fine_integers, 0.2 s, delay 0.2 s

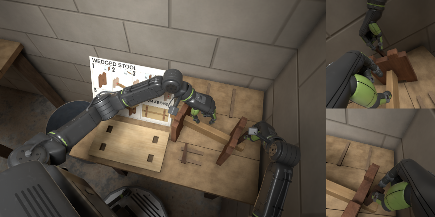R 630 -194 229, -11 32 -94, 97 23 -4, 0, tips 18 38 124, 16 57 125, 6 45 63, -10 43 56, -22 41 51. L 546 -37 271, -5 -22 -97, -51 84 -16, 19, tips 15 -23 125, 15 -71 126, 6 -43 74, -10 -40 66, -21 -39 60. Base. Camera 203 -159 1036, 33 32 -89, 67 -74 -2
63042,-19363,22935,-17688,-22115,-2642,0,1818,3797,12415,1591,5701,12541,643,4500,6304,-1021,4283,5600,-2176,4145,5105,54598,-3699,27130,7982,-29087,3062,1938,1523,-2301,12460,1483,-7135,12569,632,-4343,7378,-982,-4028,6596,-2112,-3911,5976,0,0,0

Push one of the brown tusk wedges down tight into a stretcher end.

63030,-19376,22872,-17697,-22115,-2655,1,1723,5697,11716,1907,3774,11744,636,4476,6351,-1059,4235,5565,-2127,4126,5118,54603,-3693,27129,7983,-29083,3058,1959,1545,-2258,12468,1508,-7080,12575,626,-4359,7406,-988,-4024,6599,-2073,-3921,5917,3,4,-3
